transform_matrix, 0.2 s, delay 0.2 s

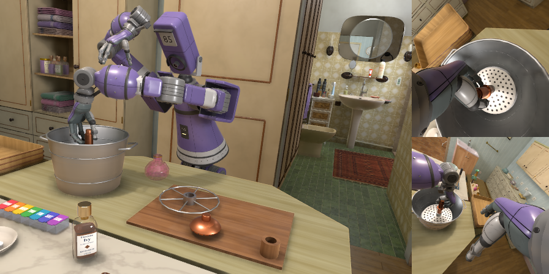R 345 -136 444, 0 0 -100, 97 -25 0, 96, tips 15 -12 123, 21 106 124, 4 106 125, -13 107 122. L 560 8 175, -11 45 -89, -21 86 46, 36, tips 15 -21 124, 21 -71 125, 4 -72 124, -12 -67 122. Base. Camera 1160 1014 505, -76 -60 -25, -63 77 9
right matrix: 0.253 0.967 0.002 0.345 0.967 -0.253 0.000 -0.136 0.000 0.002 -1.000 0.444; gripper: 0.096; thumb: 0.015 -0.012 0.123; index: 0.021 0.106 0.124; middle: 0.004 0.106 0.125; ring: -0.013 0.107 0.122
left matrix: -0.971 -0.211 -0.110 0.560 -0.238 0.863 0.446 0.008 0.000 0.459 -0.888 0.175; gripper: 0.036; thumb: 0.015 -0.021 0.124; index: 0.021 -0.071 0.125; middle: 0.004 -0.072 0.124; ring: -0.012 -0.067 0.122
base: 0.000 0.000 0.000

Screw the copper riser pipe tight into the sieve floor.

right matrix: 0.253 0.968 0.002 0.345 0.968 -0.253 0.000 -0.136 0.000 0.002 -1.000 0.444
left matrix: -0.759 -0.630 -0.167 0.562 -0.651 0.732 0.199 0.010 -0.003 0.260 -0.966 0.179; gripper: 0.038; thumb: 0.015 -0.020 0.124; index: 0.021 -0.074 0.125; middle: 0.004 -0.073 0.125; ring: -0.012 -0.075 0.122
